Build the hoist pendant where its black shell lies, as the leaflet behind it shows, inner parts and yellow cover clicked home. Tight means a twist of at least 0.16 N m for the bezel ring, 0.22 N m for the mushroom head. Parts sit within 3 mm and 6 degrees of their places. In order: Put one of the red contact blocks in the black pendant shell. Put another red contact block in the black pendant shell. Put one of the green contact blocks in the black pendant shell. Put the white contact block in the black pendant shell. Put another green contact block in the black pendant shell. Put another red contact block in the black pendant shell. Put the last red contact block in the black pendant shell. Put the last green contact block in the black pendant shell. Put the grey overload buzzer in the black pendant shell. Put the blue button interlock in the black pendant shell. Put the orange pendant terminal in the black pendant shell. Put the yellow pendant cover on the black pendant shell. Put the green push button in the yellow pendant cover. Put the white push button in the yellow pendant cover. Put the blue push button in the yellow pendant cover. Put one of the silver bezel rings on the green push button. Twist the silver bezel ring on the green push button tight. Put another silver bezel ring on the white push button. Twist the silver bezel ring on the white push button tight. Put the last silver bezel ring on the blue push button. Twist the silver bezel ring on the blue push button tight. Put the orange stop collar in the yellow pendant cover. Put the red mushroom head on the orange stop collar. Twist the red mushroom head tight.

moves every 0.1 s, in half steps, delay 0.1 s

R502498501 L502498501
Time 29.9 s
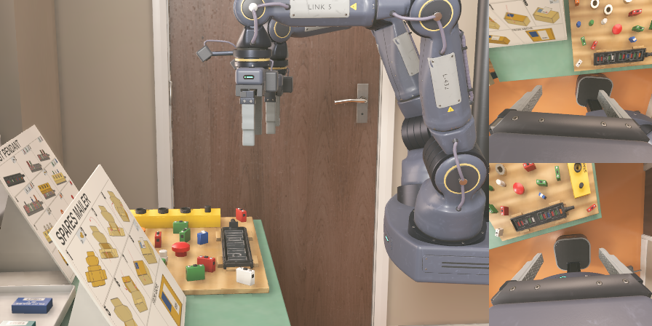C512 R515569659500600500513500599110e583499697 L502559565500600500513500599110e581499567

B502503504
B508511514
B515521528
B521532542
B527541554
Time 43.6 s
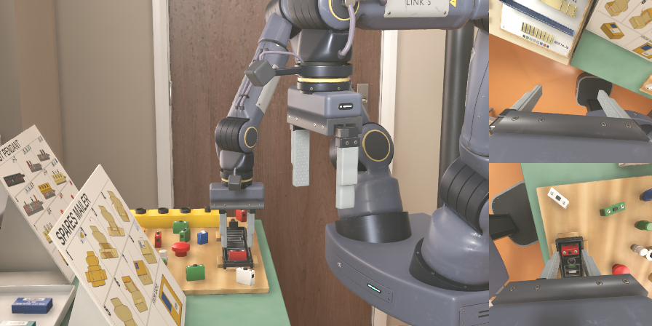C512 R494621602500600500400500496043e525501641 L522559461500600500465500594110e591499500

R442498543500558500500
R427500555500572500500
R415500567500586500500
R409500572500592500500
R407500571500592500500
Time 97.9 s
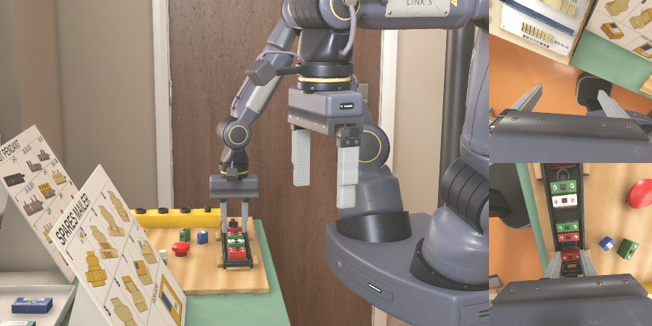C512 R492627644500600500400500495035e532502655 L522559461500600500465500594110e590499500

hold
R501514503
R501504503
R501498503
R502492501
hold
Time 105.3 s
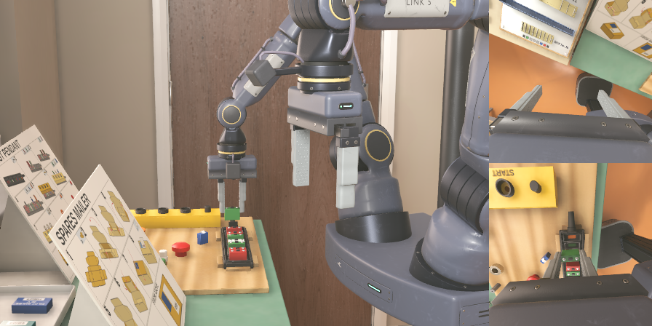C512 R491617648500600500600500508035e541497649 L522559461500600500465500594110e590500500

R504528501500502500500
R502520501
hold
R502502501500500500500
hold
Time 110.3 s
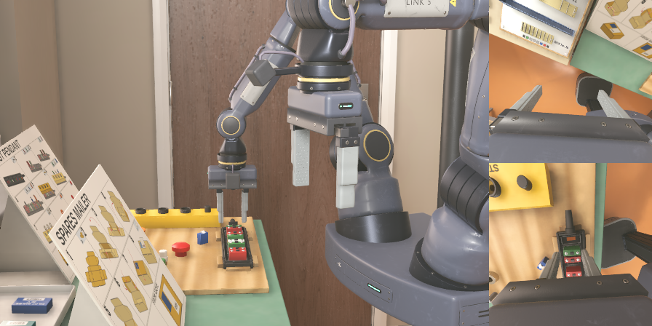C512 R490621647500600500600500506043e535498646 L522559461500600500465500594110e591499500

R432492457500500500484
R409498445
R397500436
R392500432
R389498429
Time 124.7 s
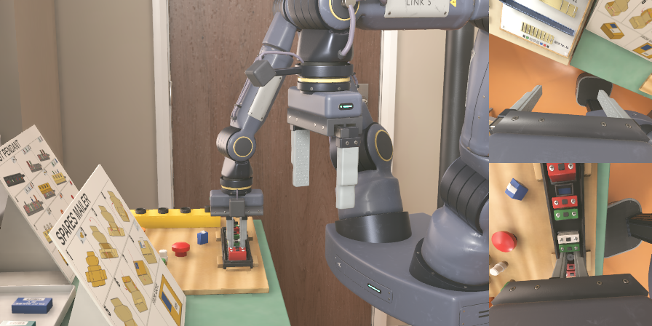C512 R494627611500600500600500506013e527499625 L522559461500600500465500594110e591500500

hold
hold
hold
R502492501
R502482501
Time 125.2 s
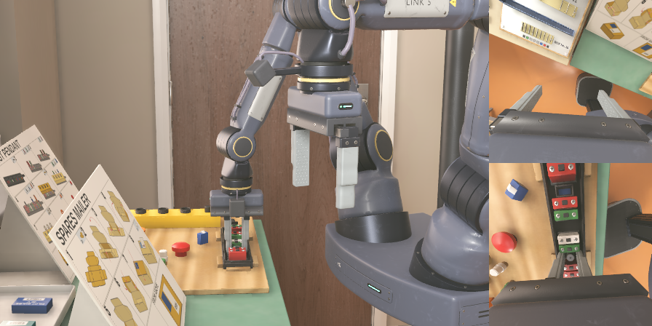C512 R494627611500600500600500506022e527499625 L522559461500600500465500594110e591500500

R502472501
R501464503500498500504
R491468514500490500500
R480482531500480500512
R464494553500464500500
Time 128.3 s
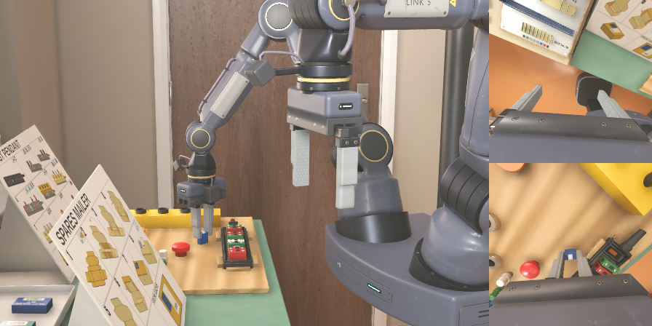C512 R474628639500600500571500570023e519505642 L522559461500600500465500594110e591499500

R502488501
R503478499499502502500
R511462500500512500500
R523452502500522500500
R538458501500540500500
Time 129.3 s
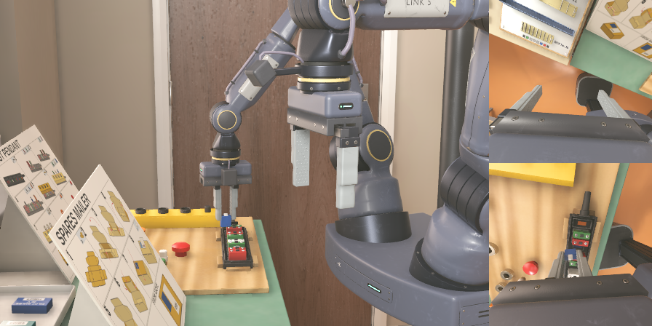C512 R489618639499600500598501520023e536497645 L522559461500600500465500594110e591500500

R519522500500522500500
R510516501
R504508501
R502502501500500500500
R502500501
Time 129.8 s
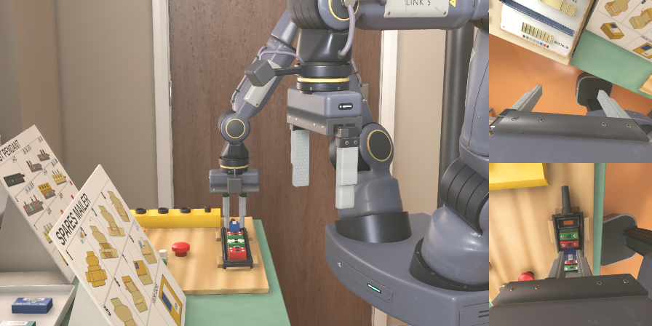C512 R492622639500600500600500506023e534498643 L522559461500600500465500594110e590500500

hold
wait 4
R502504501
R501510503
R501514503
R500512500
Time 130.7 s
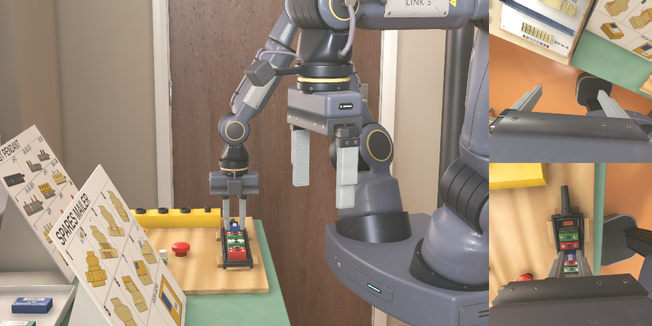C512 R492624639500600500600500506023e533498643 L522559461500600500465500594110e591500500

R502510501
R502506501
R502504501
hold
hold
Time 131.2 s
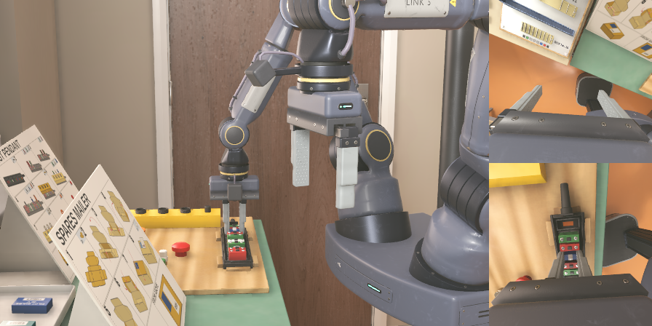C512 R492626639500600500600500506023e530499641 L522559461500600500465500594110e591500500

hold
R502506501
R502514501
R502518501
R502522501
hold
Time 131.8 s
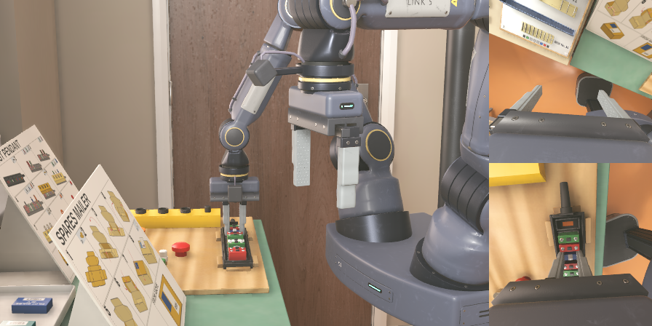C512 R492627639500600500600500506023e529499641 L522559461500600500465500594110e590499500

hold
R501514503
R501506503
R502498501
R502492501
hold
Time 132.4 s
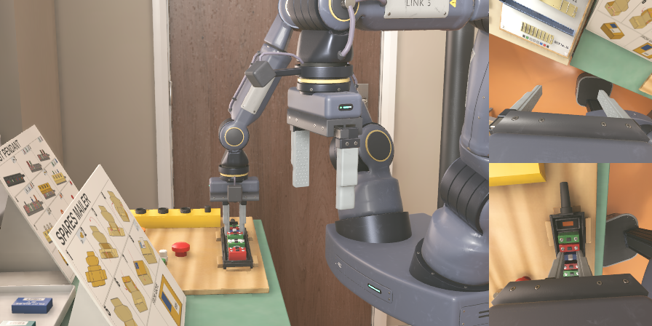C512 R492627639500600500600500506023e530499641 L522559461500600500465500593110e590500500

hold
R502502501
R502506501
hold
hold
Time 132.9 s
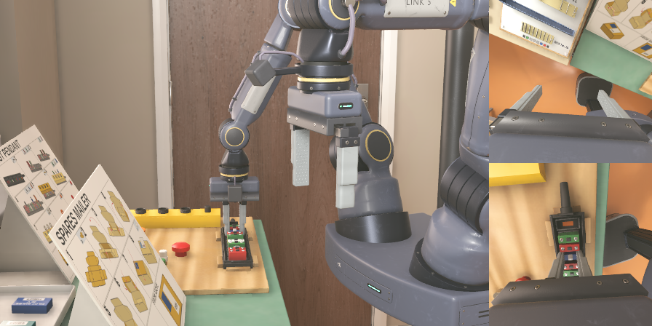C512 R492627639500600500600500506023e529499641 L522559461500600500465500594110e591500500

R501502503500500500510
R501502503500500500508
hold
hold
hold
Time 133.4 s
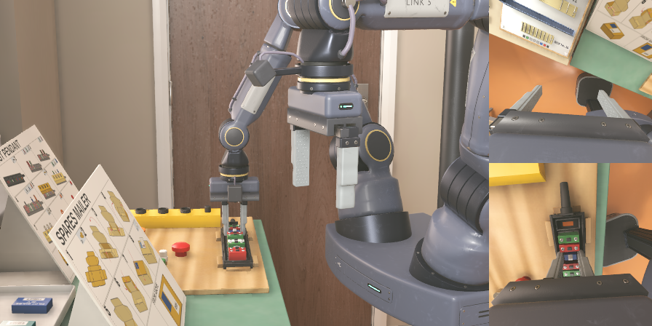C512 R492627639500600500600500506031e529499641 L522559461500600500465500594110e591500500

hold
R502498501
R500488500
R500478500
R499466497
R493460489500500500503
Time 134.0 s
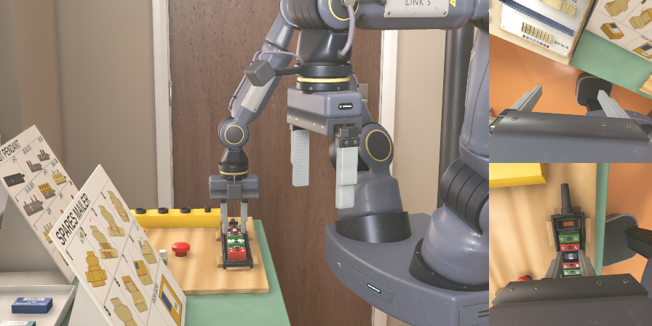C512 R492625639500600500600500506031e531498642 L522559461500600500465500594110e591500500

R479468476
R463482459500498500512
R447494441500496500500
R433498425500496500507
R426500416500496500500
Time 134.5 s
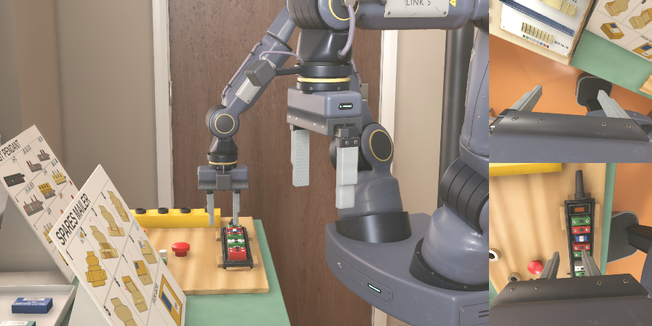C512 R484619630500600500600500507043e532498639 L522559461500600500465500594110e590500500

R421498411499496502500
R419498410499494502500
R421500411
R421500412500496500500
R419498410499494502500
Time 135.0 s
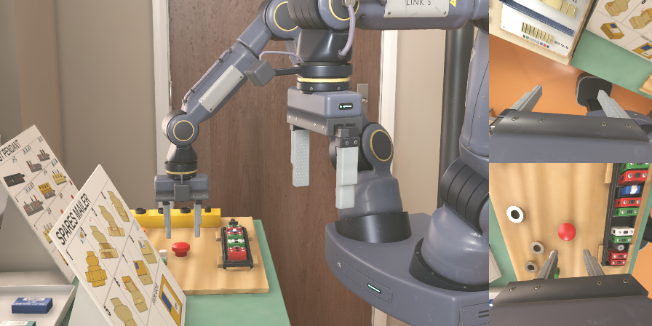C512 R463619606500600501599500511050e517505621 L522559461500600500465500594110e591499500

R418498409
R421498412497496501500
R428500421498496499500
R436500430499496502500
R451504447499496502500
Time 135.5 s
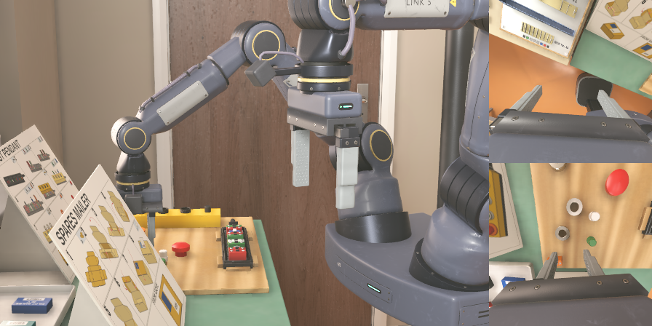C512 R442619583501600500599499515050e505519606 L522559461500600500465500594110e591499500

R467508463
R483514483
R493516495
R499510502
hold
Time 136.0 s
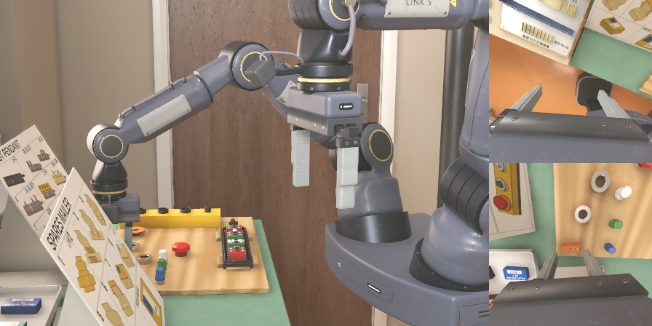C512 R434621574500600499598500518050e499527601 L522559461500600500465500594110e591499500

hold
hold
hold
R503508503
R503516503
R503524503
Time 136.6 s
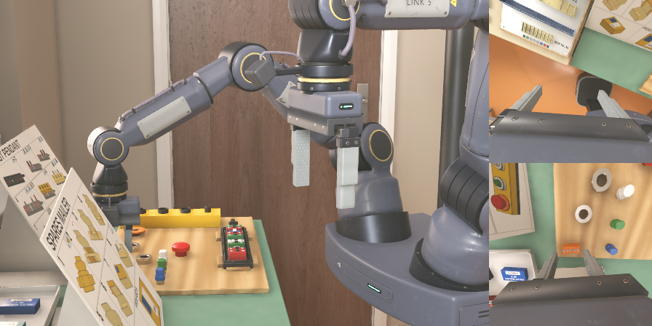C512 R434622574499600499598501518050e499528601 L522559461500600500465500594110e591499500

R501526503
R501524503
R501516503
R502510505
R501506504503502499460
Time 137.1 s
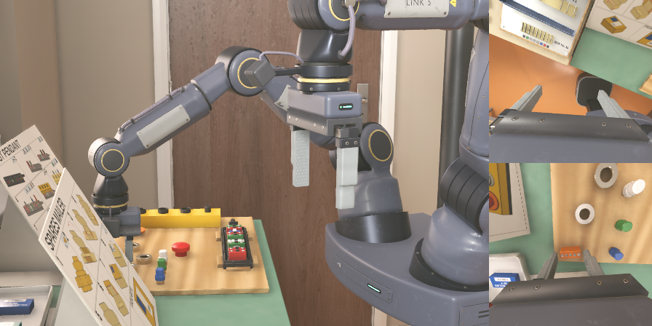C512 R434627573499600499598501518050e498530600 L522559461500600500465500594110e591499500

R501504504503502499460
R501502503503502499460
hold
hold
R501500503503500499490
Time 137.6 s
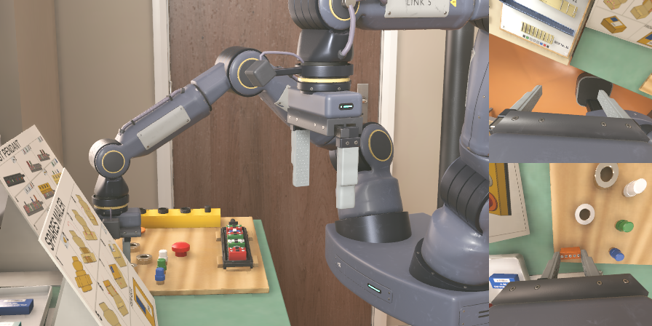C512 R434628574499600499599501517039e498530600 L522559461500600500465500594110e591499500

R501500503503500499490
R501490503503500499490
R502478505
R510456514500502500500
R522442527
R535444546498502499500
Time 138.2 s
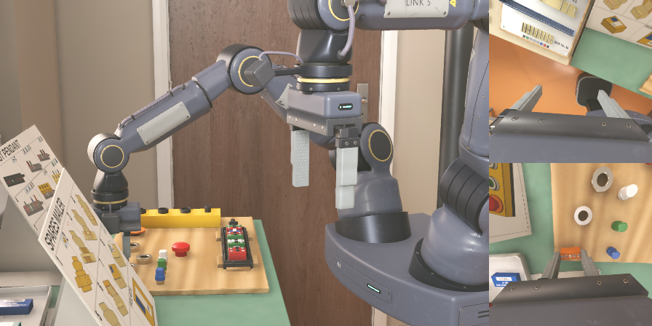C512 R435624575500600500599500517039e499528601 L522559461500600500465500594110e591499500

R549462566500502500500
R559480585500504500500
R570492597
R573498600501504498500e540452567
R574500603501504498500
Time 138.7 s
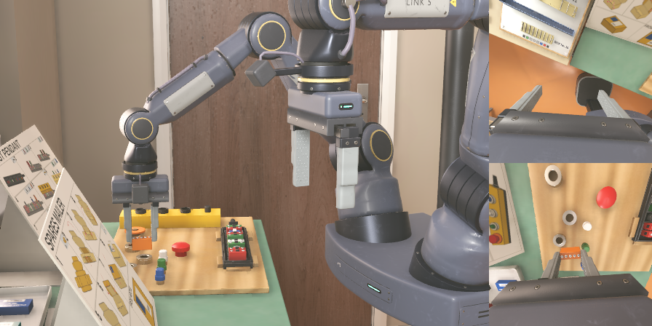C512 R448615593499600500599501514039e510512613 L522559461500600500465500594110e591499500

R574500603501504498500
R575500601500504500500
R573498600500504500500
R573498600500504500500
R573498600501506498500
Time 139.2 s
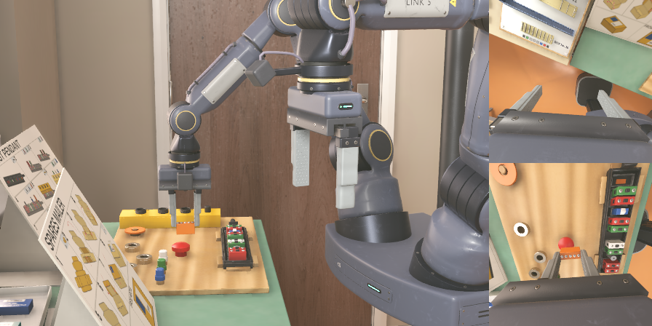C512 R468615621499600499599501511039e523501632 L522559461500600500465500594110e591499500

R573500600
R568500594503504499500
R563500586502504501500
R552504569
R539510552500502500500
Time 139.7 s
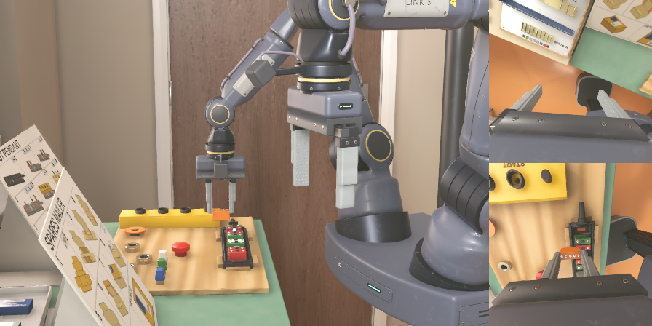C512 R486615646500600500600500507039e538497647 L522559461500600500465500594110e591499500

R521522531
R510532514
R504530506
R502520501
hold
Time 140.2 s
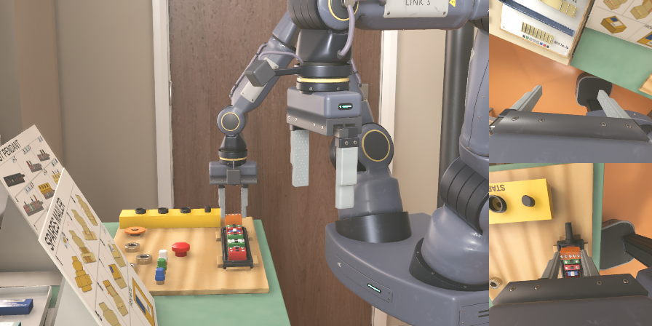C512 R491621654500600500600500506039e536498648 L522559461500600500465500594110e590500500

R502502501
hold
hold
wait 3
R501502498
R501506496500502500500
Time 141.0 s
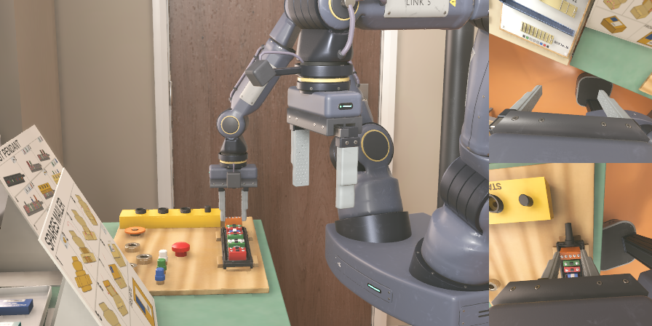C512 R491623654500600500600500506039e534498648 L522559461500600500465500594110e591499500

R501510496
R503510499
R502510501
R502508501
hold
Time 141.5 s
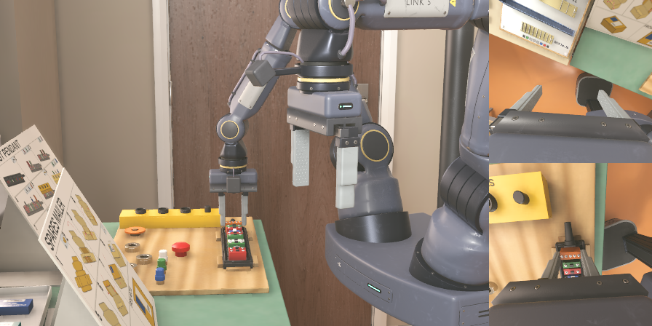C512 R491625653500600500600500505039e531499647 L522559461500600500465500594110e590499500

hold
hold
R502506501
R502514501
R502518501
R502522501
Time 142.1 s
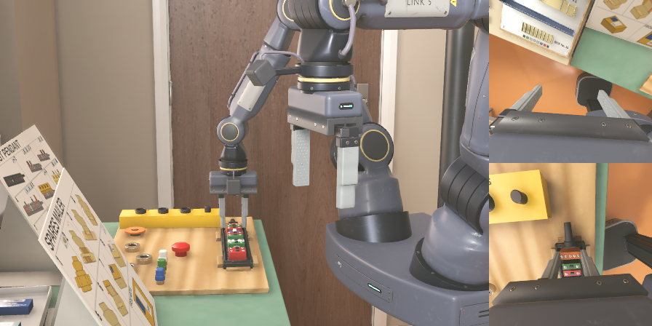C512 R492626653500600500600500505039e530500646 L522559461500600500465500594110e591499500

R502524501
R502522501
R502512501
R502504501
R502496501
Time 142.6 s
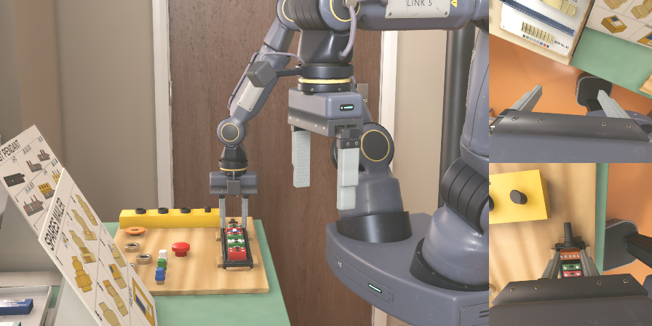C512 R492627653500600500600500505039e530500646 L522559461500600500465500593110e590500500

R502492501
R502490501
R502494501
R500500500
R500506500
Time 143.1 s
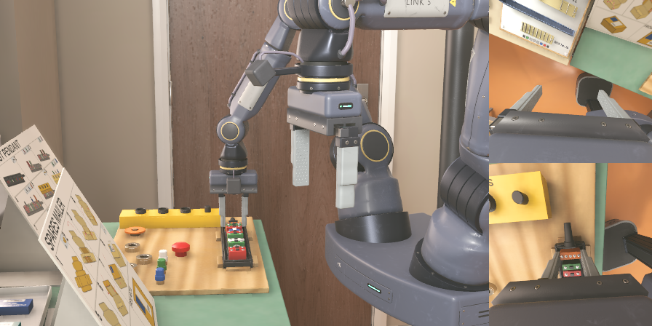C512 R492626653500600501600500505039e531500646 L522559461500600500465500594110e591500500

hold
R502502501
hold
hold
R502500501500500500510
R502500501500500500508
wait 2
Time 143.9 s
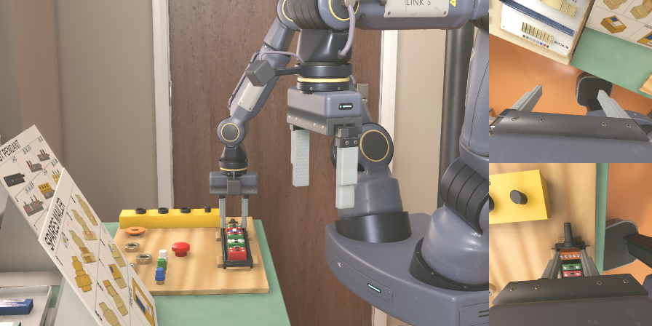C512 R492627653499600500600501505039e530500646 L522559461500600500465500594110e590499500

hold
hold
R500494500
R500486500
R497472503500494500500
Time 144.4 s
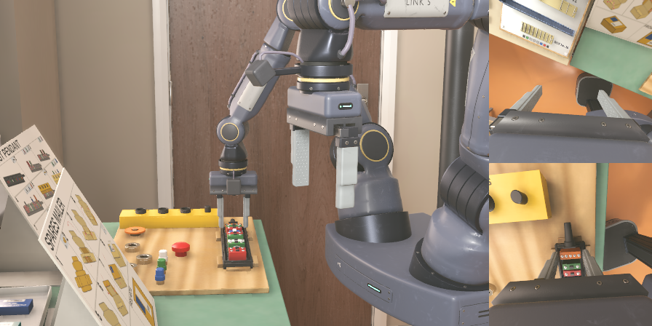C512 R491626653500600500600500505047e530500646 L522559461500600500465500594110e591499500

R490458509500484500500
R475460517500470500514
R462474525500454500500
R446490534500438500527
R431496544500422500500
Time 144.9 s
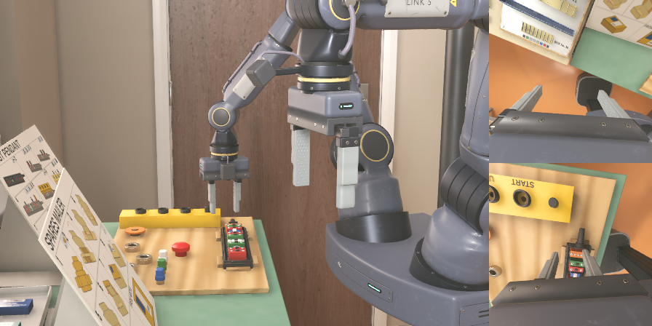C512 R485618657500600500595500532047e535499649 L522559461500600500465500594110e591499500

R426500546500416500500
R424500547500412500500
R423498549500410500500
R426498548500412500500
R431500544501420503500
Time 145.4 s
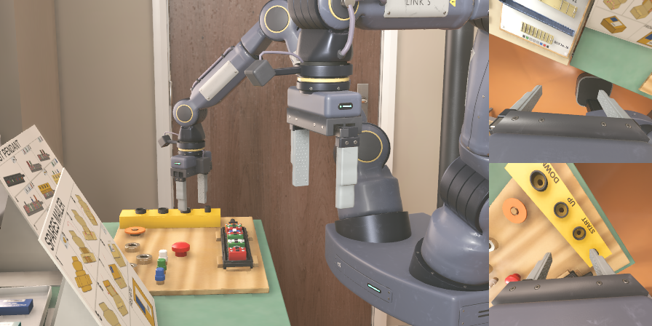C512 R464618669501600500545500590074e521506652 L522559461500600500465500594110e591499500

R442500537501432503500
R458498528499448502500
R472498518500466500500
R486498510502482501500
hold
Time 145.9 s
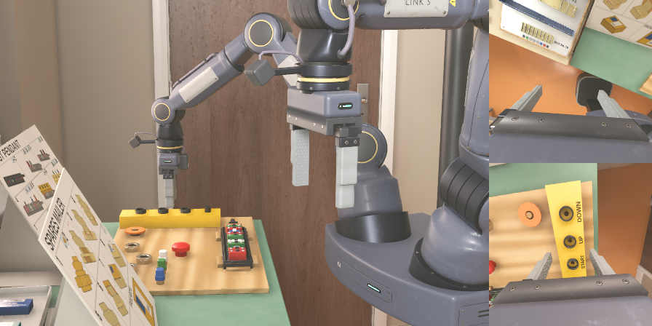C512 R452618677500600500497500600074e513514657 L522559461500600500465500594110e591499500

R500498500
hold
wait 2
R503506499
R503514499
R503522499
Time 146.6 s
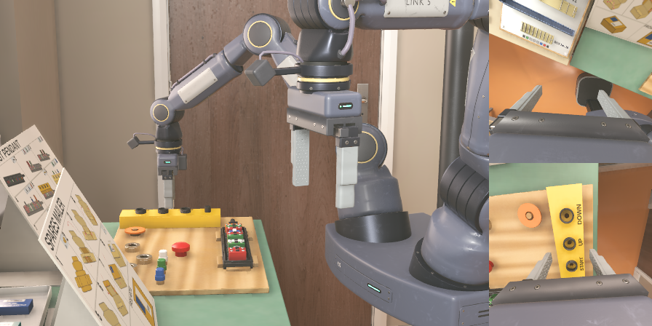C512 R451619677500600500496500600074e512514657 L522559461500600500465500594110e591499500

R503526499
R503528499
R502526501
R502518501
R502514501
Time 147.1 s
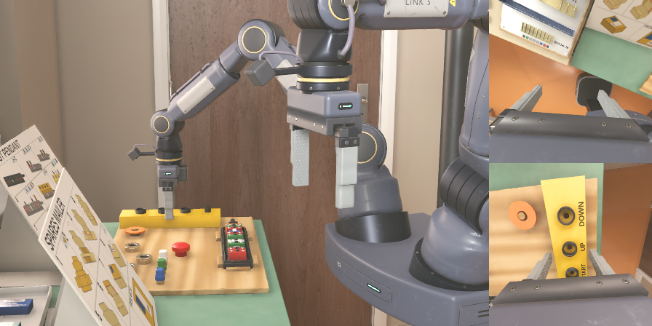C512 R451626677500600500496500600074e509517657 L522559461500600500465500594110e591499500

R503510499
R500504500500500500460
R500500500500500500460
R502498501499500502460
hold
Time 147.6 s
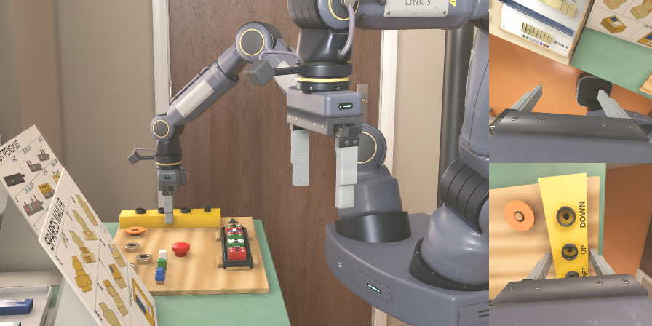C512 R451628677500600500496500600074e508518658 L522559461500600500465500594110e591499500

R502498501500500500500
R502498501500500500460
R502496501500500500490
R502488501500500500490
R503474497500502500490
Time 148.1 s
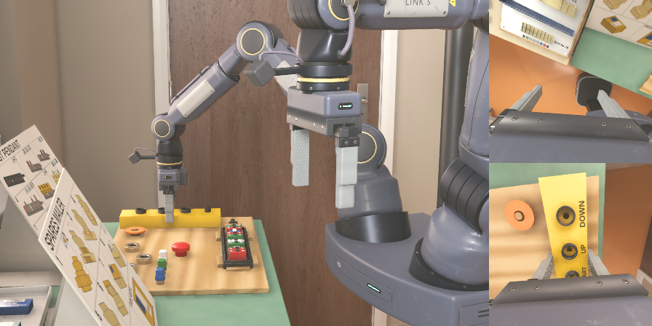C512 R451628677500600500496500600062e508518658 L522559461500600500465500594110e591499500

R511454487500510500500
R521440476500520500500
R539442456500538500500
R554456438500554500500
R566476422498570499500
